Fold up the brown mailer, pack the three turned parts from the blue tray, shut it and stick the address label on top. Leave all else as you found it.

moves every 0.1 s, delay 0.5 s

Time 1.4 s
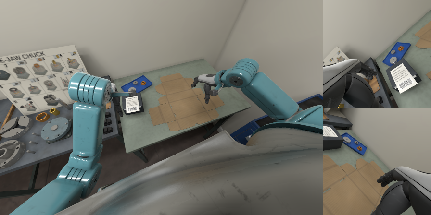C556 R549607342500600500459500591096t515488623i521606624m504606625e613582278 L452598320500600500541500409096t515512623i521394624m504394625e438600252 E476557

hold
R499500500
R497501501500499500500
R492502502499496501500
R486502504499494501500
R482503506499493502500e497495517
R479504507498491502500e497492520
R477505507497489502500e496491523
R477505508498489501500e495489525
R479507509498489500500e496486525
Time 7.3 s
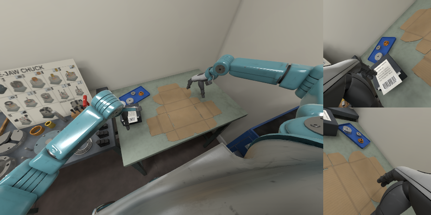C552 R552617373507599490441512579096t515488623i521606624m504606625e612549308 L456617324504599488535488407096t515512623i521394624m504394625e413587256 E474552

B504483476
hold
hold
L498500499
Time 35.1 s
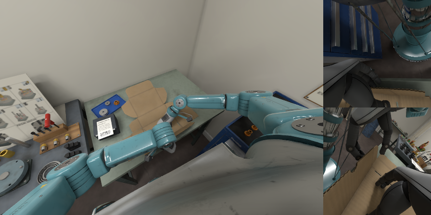C552 R503651324499600500413499451085t515498625i521595627m504600625e585579316 L499642297451579536420443516038t515481624i521426625m504429624e439593260 E474552

R499497505t501504501i500499500 L502505499
R493490512500501499500t500502500i501500500m500498501 L503508498500501500500m501499500
R485492520t500499500i500502500 L503506498m501499500
R482501523500501500500t500493498i500505499m500503500 Lm500498500
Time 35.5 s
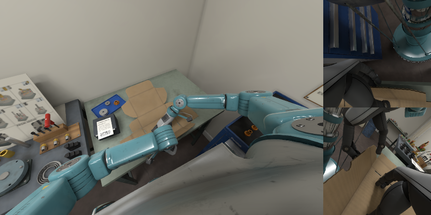C552 R503651324499600500413499451085t515498625i521595626m504599625e585579316 L499643297451579536420443516038t515481624i521426625m504429625e439594260 E474552

R488512515m500502500 Lm500498500
R496515506 L499498501
R501511500 L496491506m500499500
L492484513
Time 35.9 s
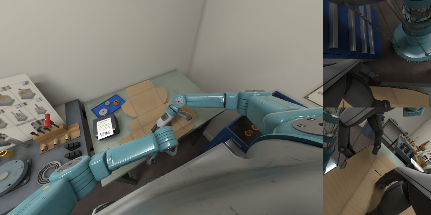C552 R501649327500600500412500452080t515501626i521594626m504597625e582578318 L500645296451579537420443516039t515481624i521426625m504428625e439594259 E474552

Rm499502501 L488483519
L487486522e491485513
Rm499503501 L485492523e489482514
L484498525m499504499e490485511
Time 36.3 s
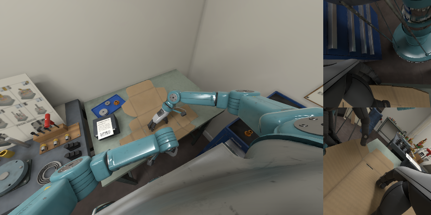C552 R496652333498600500412498452089t515494624i521599625m505598625e577581319 L500644296451579537420443516040t515481624i521426625m504425625e439594260 E474552

Rm499503501 L483505526
Rm499504501 L484508523m499505499
L489506515
hold
